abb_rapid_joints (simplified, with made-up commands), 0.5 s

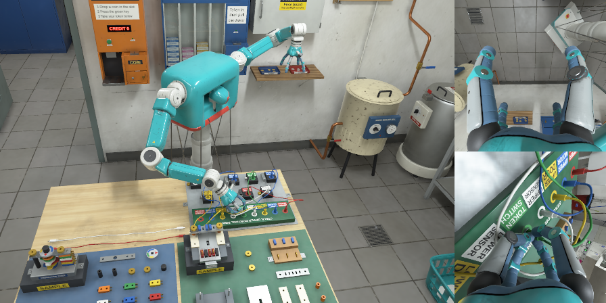R joints 18 53 -25 93 49 -42 56, 551 -384 51, 69 21 -70, 66 -57 48, 0, tips 0 0 119, 12 0 121, 0 14 122, -6 0 122. L joints 65 96 -28 111 -64 116 -49, 326 426 424, 0 0 -100, 0 -100 0, 126, tips 0 73 123, 73 0 123, 0 -73 123, -73 0 123. Torso joints 551. Base. Camera 1132 -1393 1267, -45 66 -60, 81 59 4
T_ROB_R: MoveAbsJ [17.6,52.7,-25.4,92.6,49.4,-41.7,55.7], v10, fine, tool0;
T_ROB_R: g_MoveTo 0.4;
T_ROB_R: Set_thumb [0.0,-0.2,119.4];
T_ROB_R: Set_index [11.8,0.0,121.5];
T_ROB_R: Set_middle [0.0,13.6,121.7];
T_ROB_R: Set_ring [-6.0,0.0,122.5];
T_ROB_L: MoveAbsJ [65.1,96.2,-28.5,110.8,-64.3,115.7,-49.2], v10, fine, tool0;
T_ROB_L: g_MoveTo 126.1;
T_ROB_L: Set_thumb [0.0,72.7,123.1];
T_ROB_L: Set_index [72.8,0.0,123.1];
T_ROB_L: Set_middle [0.0,-72.8,123.1];
T_ROB_L: Set_ring [-72.8,0.0,123.1];
Set_torso [550.6];
Set_base [0.0,0.0,0.0];

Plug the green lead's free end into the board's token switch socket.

T_ROB_R: MoveAbsJ [17.6,51.5,-26.2,90.1,49.5,-40.0,54.2], v30, fine, tool0;
T_ROB_R: g_MoveTo 0.0;
T_ROB_R: Set_thumb [0.0,24.6,95.4];
T_ROB_R: Set_index [-25.9,0.0,82.4];
T_ROB_R: Set_middle [0.0,-25.6,81.6];
T_ROB_R: Set_ring [34.0,0.0,75.5];
T_ROB_L: MoveAbsJ [65.5,95.6,-28.6,110.6,-64.5,116.0,-49.0], v10, fine, tool0;
